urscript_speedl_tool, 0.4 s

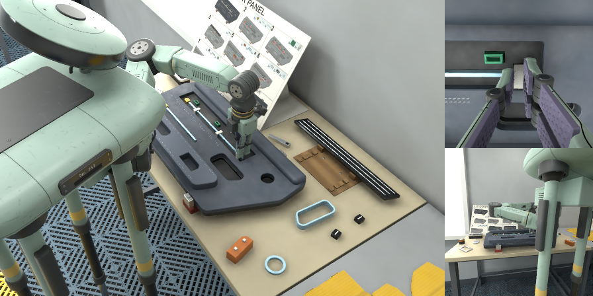R 62 1010 1052, 0 100 0, 54 0 -84, 11. Base. Camera 1903, 0 69 72, 100 0 0

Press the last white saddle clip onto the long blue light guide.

speedl(in_tool([0.001, 0.000, 0.010, 0.01, -0.02, 0.00]), a=5)
rq_move(210)
set_base([0.000, 0.000, 0.000])
